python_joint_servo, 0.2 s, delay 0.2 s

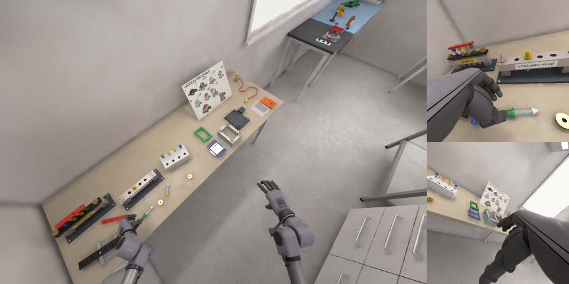R joints -38 9 127 22 -33 -18, 325 -255 208, 33 9 -94, 91 25 34, 96, tips 15 -12 123, 26 105 124, 5 106 125, -16 106 122, -40 102 103. L joints -39 14 94 -36 -40 115, 220 421 72, 29 -12 -95, -29 -96 4, 29, tips 15 -25 124, 22 -69 125, 5 -69 125, -11 -40 66, -27 -37 60. Torso joints 723. Base. Head 0 62. Camera 224 0 968, 47 0 -88, 0 -100 0
right.servo_j([-0.656, 0.159, 2.213, 0.385, -0.577, -0.312])
right.gripper.move(0.096)
right.move_thumb(0.015, -0.012, 0.123)
right.move_index(0.026, 0.105, 0.124)
right.move_middle(0.005, 0.106, 0.125)
right.move_ring(-0.016, 0.106, 0.122)
right.move_little(-0.040, 0.102, 0.103)
left.servo_j([-0.677, 0.247, 1.647, -0.623, -0.700, 2.013])
left.gripper.move(0.029)
left.move_thumb(0.015, -0.025, 0.124)
left.move_index(0.022, -0.069, 0.125)
left.move_middle(0.005, -0.069, 0.125)
left.move_ring(-0.011, -0.040, 0.066)
left.move_little(-0.027, -0.037, 0.060)
torso.move(0.723)
base.move(0.000, 0.000, 0.000)
head.move(-0.001, 1.081)

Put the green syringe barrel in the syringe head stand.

right.servo_j([-0.656, 0.160, 2.213, 0.385, -0.577, -0.311])
left.servo_j([-0.653, 0.231, 1.597, -0.652, -0.674, 2.029])
left.gripper.move(0.027)
left.move_index(0.022, -0.068, 0.125)
left.move_middle(0.005, -0.067, 0.125)
